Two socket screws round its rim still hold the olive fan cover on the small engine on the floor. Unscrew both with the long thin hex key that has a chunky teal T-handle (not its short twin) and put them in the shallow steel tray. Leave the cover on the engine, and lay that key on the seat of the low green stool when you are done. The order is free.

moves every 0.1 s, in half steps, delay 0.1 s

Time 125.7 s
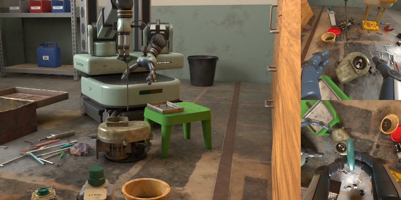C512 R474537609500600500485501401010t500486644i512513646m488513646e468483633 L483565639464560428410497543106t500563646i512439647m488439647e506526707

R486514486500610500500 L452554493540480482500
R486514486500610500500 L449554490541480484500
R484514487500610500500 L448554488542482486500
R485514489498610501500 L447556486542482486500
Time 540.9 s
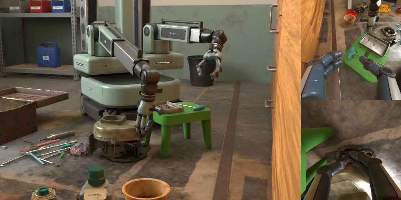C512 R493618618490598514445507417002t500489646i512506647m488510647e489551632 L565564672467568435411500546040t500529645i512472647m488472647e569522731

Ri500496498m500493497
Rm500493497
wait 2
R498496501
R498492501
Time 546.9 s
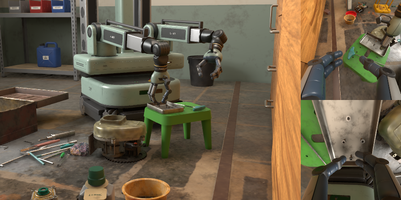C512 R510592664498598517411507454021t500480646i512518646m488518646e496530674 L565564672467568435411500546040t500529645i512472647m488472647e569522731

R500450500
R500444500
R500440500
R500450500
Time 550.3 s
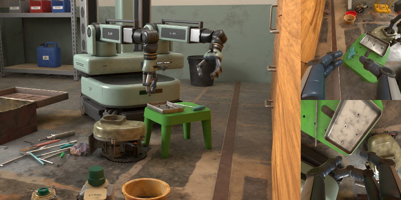C512 R496582661500600506469505405016t500470646i512529647m488477608e482520680 L565564672467568435411500546040t500529645i512472647m488472647e569522731

R441510491492406490500t500503498m500501493
R439516491497406493500t500503498m500501493
R437522492503406497500t500503498m500501494
R435528493506406500500t500503498
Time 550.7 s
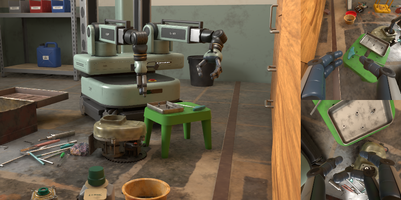C512 R486584660504600503522502402014t500473644i512529647m488478599e472522680 L565564672467568435411500546040t500529645i512472647m488472647e569522731

R436530495507406502500t500503498m500500499
R437540498506412504500t500503498
R443554503502422506500
R458574508497442508500t500502499
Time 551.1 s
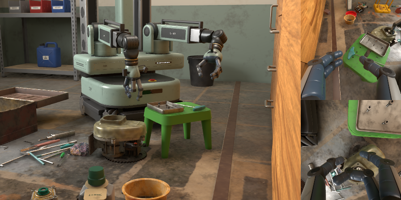C512 R476589659500600508567506426010t500476641i512529647m488478598e466527678 L565564672467568435411500546040t500529645i512472647m488472647e569522731

R476594516486468508500t500501499
R491606521478490509500
R497608525472504511500
R500604522470512511500
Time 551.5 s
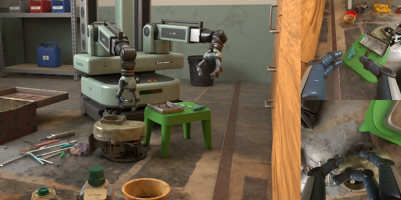C512 R472603661495600502579505439009t500478640i512529647m488478598e466536682 L565564672467568435411500546040t500529645i512472647m488472647e569522731

R498598518469514510500
R496594512469516508500
R495588508471514507500
R493582503470510505500
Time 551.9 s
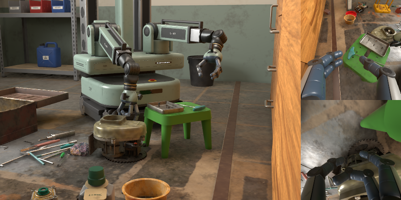C512 R471620663489598486575499434009t500478640i512529647m488478598e468550693 L565564672467568435411500546040t500529645i512472647m488472647e569522731

R492576497471504503500
R493566494475494501500
R495552491484480502500
R496538491493468503500
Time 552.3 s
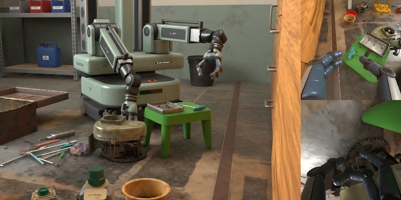C512 R470634662486594469573488433009t500478640i512529647m488478598e468564700 L565564672467568435411500546040t500529645i512472647m488472647e569522731

R498526490499464503500
R499518492501468504500
R500510494501476504500
R501506497501484502500
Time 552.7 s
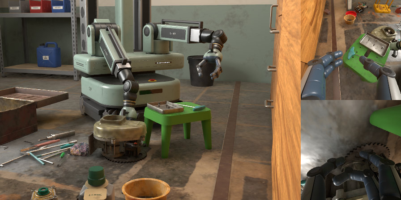C512 R470639661491593465585489448009t500478640i512529647m488478598e466567700 L565564672467568435411500546040t500529645i512472647m488472647e569522731

hold
R500500500
hold
hold
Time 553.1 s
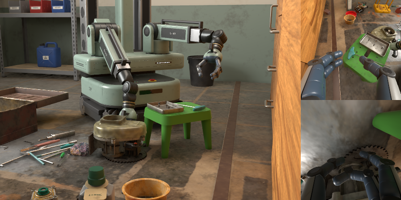C512 R470639661492593465587490452009t500478640i512529647m488478598e466568700 L565564672467568435411500546040t500529645i512472647m488472647e569522731

hold
R500500500502498499500
R502502499501494497500
R503508497502486495500
R505514496503480492500
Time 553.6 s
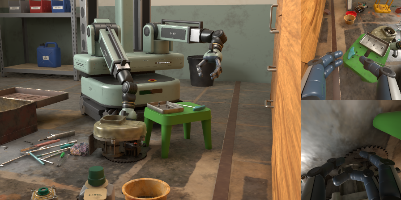C512 R470640660494594465589489455009t500478640i512529647m488478598e465568700 L565564672467568435411500546040t500529645i512472647m488472647e569522731

R505516496505474490500
R505518496504474488500
R505518496502476489500
R503518497501482491500
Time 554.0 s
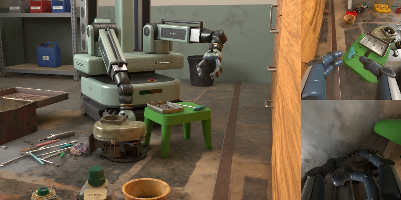C512 R471643660504594468593484467009t500478640i512529647m488478598e461570698 L565564672467568435411500546040t500529645i512472647m488472647e569522731

R501518497500488496500
R500518500
R500516500
R500510500
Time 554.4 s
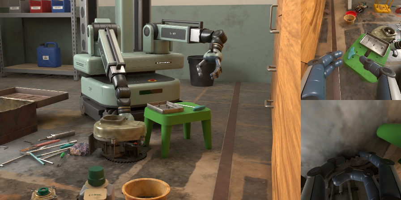C512 R471646660508594468594483472009t500478640i512529647m488478598e459572697 L565564672467568435411500546040t500529645i512472647m488472647e569522731

R500508496t500501499
R501508491t500502497i500501501
R499506487498500501500t500501497
R498506484496502501500t500502498
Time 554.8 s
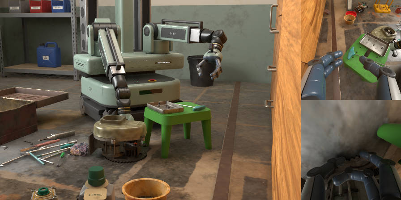C512 R471646659509594468594482473007t500479637i512529646m488478598e459573697 L565564672467568435411500546040t500529645i512472647m488472647e569522731

R495506481494502502500t500499501i500503503
R494506479493504503500t500499503i500502504
R493506471491504504500t500498503i500501503
R493506464491506504500i500500503
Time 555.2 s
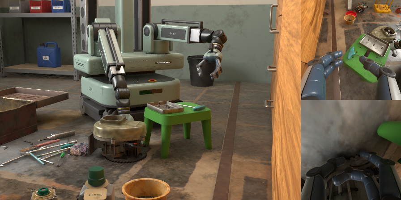C512 R471646658509594466595481474008t500478639i512529646m488478598e459573697 L565564672467568435411500546040t500529645i512472647m488472647e569522731

R491506459488508502500i500501503
R491506459488508502500t500501499i500500503
R490508463491508504500t500501497i500498502
R492508467493508505500t500500497i500495500
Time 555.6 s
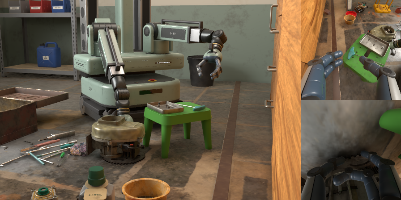C512 R470646653509592461594480473010t500478638i512532648m488478598e458574696 L565564672467568435411500546040t500529645i512472647m488472647e569522731

R491508471493508505500t500499497i500492499
R491508471t500501497i500489498
Rt500501500i500487497
Rt500500503i500484496
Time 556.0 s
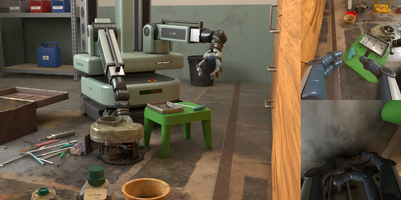C512 R470646651508591459594479473010t500479635i512533647m488478598e459575695 L565564672467568435411500546040t500529645i512472647m488472647e569522731

R492504486497506503500i500482496
Rt500500504i500481496
Ri500482497
Rt500500503
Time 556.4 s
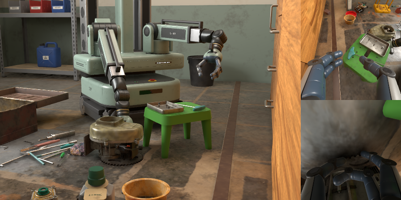C512 R470646650507591459594480472007t500481637i512532646m488478598e459575694 L565564672467568435411500546040t500529645i512472647m488472647e569522731

R497504493t500499502
R497500499t500498500i500482497
R498494507t500498499
R498488511
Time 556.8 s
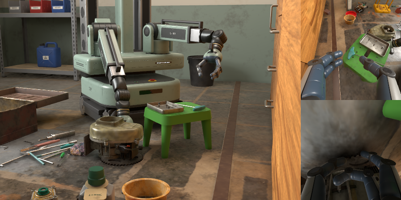C512 R470646651507591458594480472006t500480637i512529647m488478598e459575695 L565564672467568435411500546040t500529645i512472647m488472647e569522731

R499484513t500498503i500500499
Ri500510502
Ri500511502
Rt500499502
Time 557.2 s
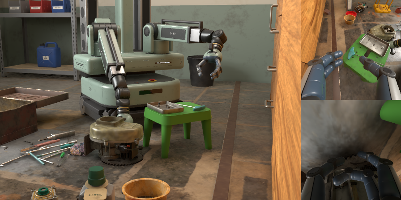C512 R469644652506591458594480471008t500478640i512527646m488478598e459573697 L565564672467568435411500546040t500529645i512472647m488472647e569522731

Rt500499501
Rt500487502
Rt500486501
hold
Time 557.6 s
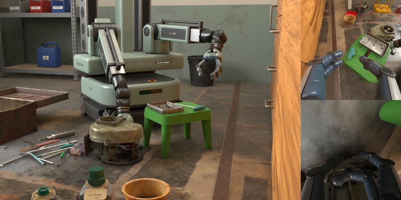C512 R470644652506591458594480471018t500468642i512529646m488478598e459573697 L565564672467568435411500546040t500529645i512472647m488472647e569522731

hold
Rt500499500
hold
hold
Rt500501499
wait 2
R502500499
R506500498499500503500
R509500495499502503500
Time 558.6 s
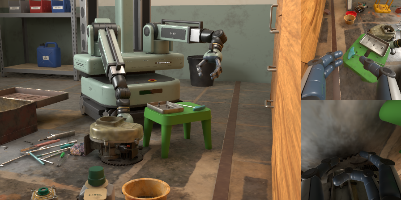C512 R470644652506591458594480471022t500465641i512529646m488478598e459573697 L565564672467568435411500546040t500529645i512472647m488472647e569522731

R512500493498504505500
R514500492498504505500
R517504494498504505500
R513508495
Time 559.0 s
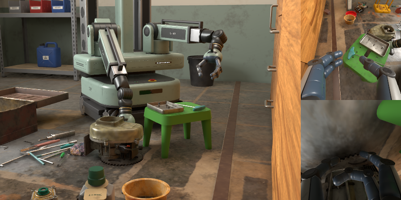C512 R471644651503590457594482469022t500465641i512529646m488478598e462573696 L565564672467568435411500546040t500529645i512472647m488472647e569522731

R509512496499502503500
R504512499
R502510499t500502499
R500510496t500503498
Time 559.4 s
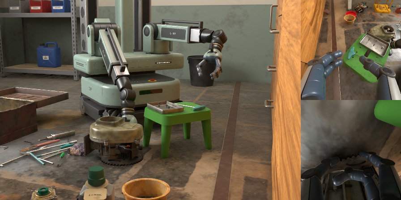C512 R473645651500590456594484468022t500464640i512529646m488478598e465575695 L565564672467568435411500546040t500529645i512472647m488472647e569522731

R501510491
R500508489
R497508486i500502502
R497506486i500503504
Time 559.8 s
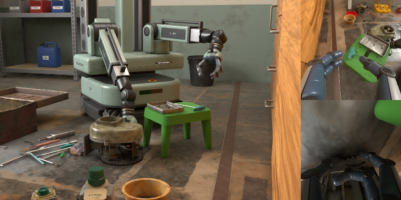C512 R473646650501590456593484469019t500467638i512528645m488478598e464575695 L565564672467568435411500546040t500529645i512472647m488472647e569522731

R497506486t500501499i500503503 L500498500
R496508484i500503503
R496508484i500505503
R495508482497500503500
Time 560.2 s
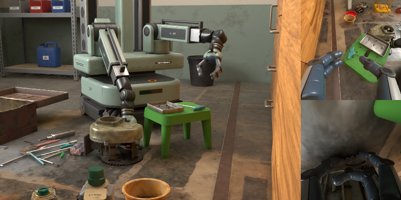C512 R473646650502590457593483468019t500466637i512528646m488478598e464575694 L565564672467568435411500546040t500529645i512472647m488472647e569522731

R495508481i500506503
Ri500507503
R497510480495500504500i500508503
R497510480i500508503
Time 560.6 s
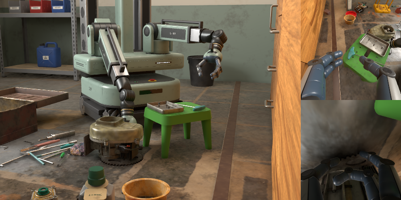C512 R472646649502590457593483468020t500466637i512529646m488478598e464575694 L565564672467568435411500546040t500529645i512472647m488472647e569522731

R496510478
R496508478i500508503
R496508478
R496510478495500504500i500506502
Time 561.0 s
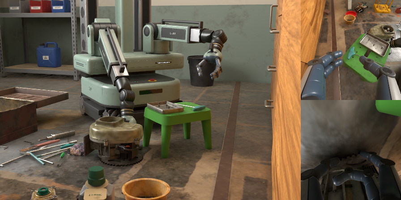C512 R472646648502590456593482468021t500466637i512531647m488478598e464575694 L565564672467568435411500546040t500529645i512472647m488472647e569522731

R497510480i500505502
R497510480i500502501
R497508480i500500501
R496508478497500503500i500497501
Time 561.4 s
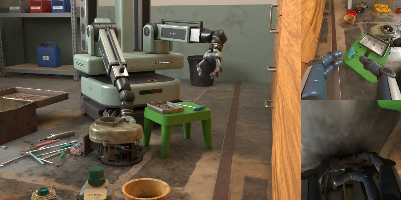C512 R472646647501589455593482468022t500466637i512532647m488478598e464576693 L565564672467568435411500546040t500529645i512472647m488472647e569522731

R496508478i500494501
R497508480495500504500i500491500
R495508481i500489500
Ri500487499
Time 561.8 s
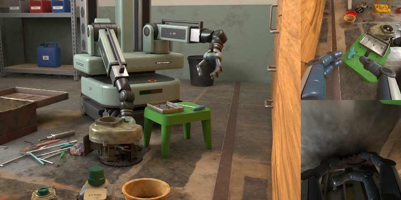C512 R472646646501589454593482468022t500465637i512532647m488478598e464576692 L565564672467568435411500546040t500529645i512472647m488472647e569522731

R495508481i500485499
R493508481497500503500i500484498
R493508481i500483498
R493510481497502503500
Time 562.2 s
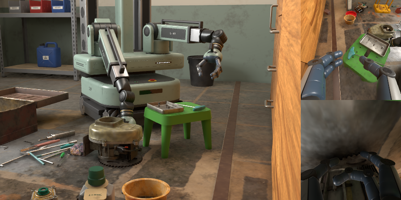C512 R472646645501588453593482468022t500465637i512530647m488478598e464576692 L565564672467568435411500546040t500529645i512472647m488472647e569522731

R493510481i500484497
R491510482498502505500i500485497
R491510482
R491508482i500488498
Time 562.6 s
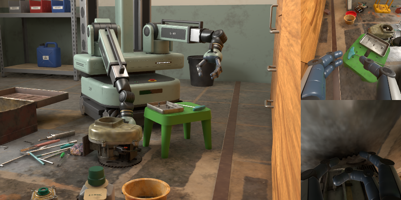C512 R472646644501588452593482468021t500465637i512528646m488478598e464577691 L565564672467568435411500546040t500529645i512472647m488472647e569522731

R491508482497502503500i500489499
R491508482i500491500
R491508482495502504500i500493501
Ri500495502
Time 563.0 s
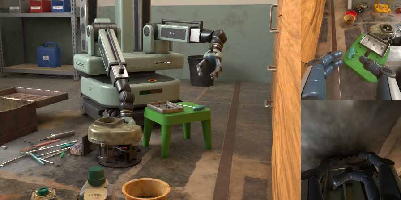C512 R471646643500588452593482468020t500466637i512527646m488478598e464577691 L565564672467568435411500546040t500529645i512472647m488472647e569522731

Ri500497502
Ri500499502
Ri500501502
Ri500502503
Ri500504503
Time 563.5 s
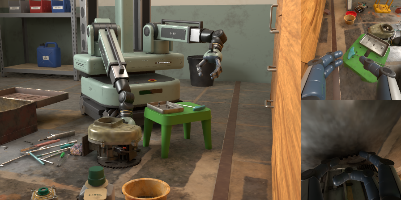C512 R471646643500587451593482468020t500466637i512528646m488478598e463577691 L565564672467568435411500546040t500529645i512472647m488472647e569522731

R494508485i500505503
R494510483t500501499i500506502
R491510476497504503500t500501499i500508503
R488510468493506505500
